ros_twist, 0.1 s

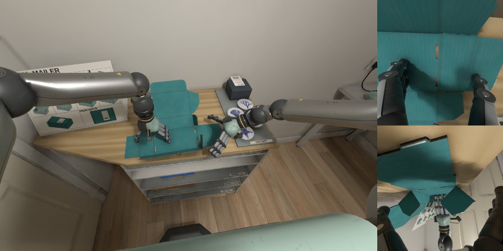R 528 -163 47, 12 81 -58, -99 14 -1, 126, tips 0 -103 125, 23 101 129, 0 102 129, -23 101 130. L 563 99 19, 0 1 -100, 0 100 1, 126, tips 0 76 145, 23 -74 147, 0 -74 146, -23 -74 146. Base. Head -8 50. Camera 130 -13 610, 64 -9 -77, -14 -99 0

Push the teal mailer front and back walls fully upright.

right_twist: {linear: {x: -0.023, y: 0.141, z: -0.022}, angular: {x: 0.00, y: 0.01, z: -0.15}}
right_gripper: {position: 0.126}
right_thumb: {thumb_x: 0.000, thumb_y: 0.000, thumb_z: 0.000}
right_index: {index_x: 0.000, index_y: 0.000, index_z: 0.000}
right_middle: {middle_x: 0.000, middle_y: 0.000, middle_z: 0.000}
right_ring: {ring_x: 0.000, ring_y: 0.000, ring_z: 0.000}
left_twist: {linear: {x: 0.000, y: 0.000, z: 0.000}, angular: {x: 0.00, y: 0.00, z: 0.00}}
left_gripper: {position: 0.126}
left_thumb: {thumb_x: 0.000, thumb_y: 0.000, thumb_z: 0.000}
left_index: {index_x: 0.000, index_y: 0.000, index_z: 0.000}
left_middle: {middle_x: 0.000, middle_y: 0.000, middle_z: 0.000}
left_ring: {ring_x: 0.000, ring_y: 0.000, ring_z: 0.000}
cmd_vel: {linear: {x: 0.000, y: 0.000}, angular: {z: 0.00}}
head: {pan: 0.00, tilt: 0.00}
